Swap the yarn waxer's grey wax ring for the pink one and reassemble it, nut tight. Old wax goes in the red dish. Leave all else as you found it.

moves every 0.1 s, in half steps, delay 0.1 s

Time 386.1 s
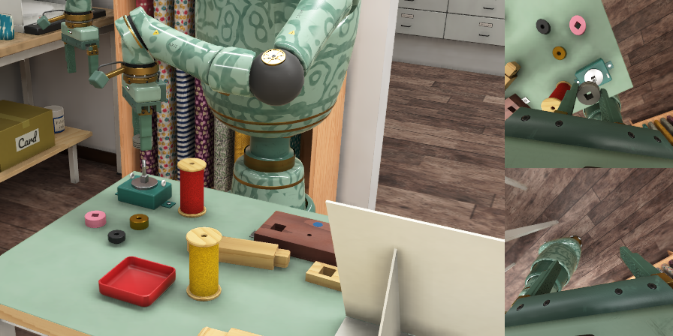C525 R398633668501600500437500578110e405533725 L450631556500600500460500592038e513585521

L510510405
L511522399
L511524396e542512492
L511524396e535512495
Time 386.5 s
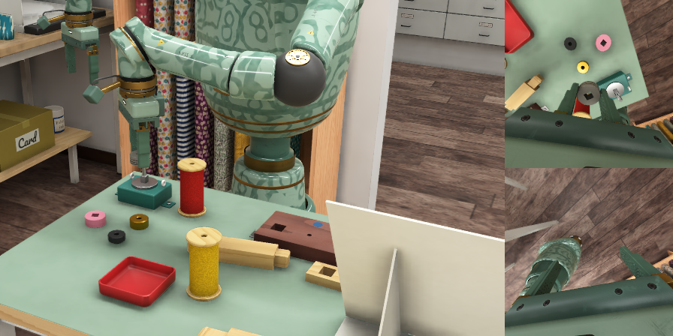C525 R398633668501600500437500578110e405533725 L451634538500600501460499592038e520585518

L511524396e527508496
L511524399
L511524399
L510524397
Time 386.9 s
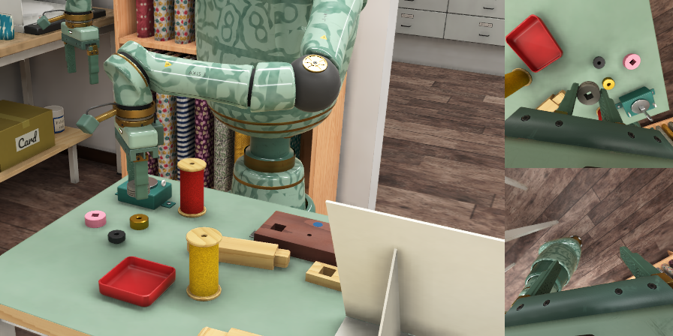C525 R398633668501600500437500578110e405533725 L454640514500600501460499592038e526586517

L511524396
L510526397
L508530399
L506538414
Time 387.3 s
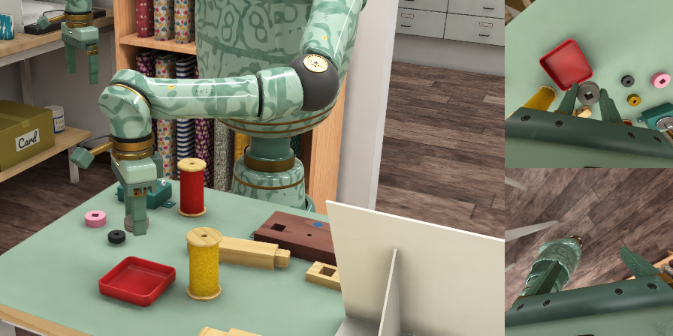C525 R398633668501600500437500578110e405533725 L456645495500600501460499592038e525586517

L505544433
L503540461
L501532484
L499518497
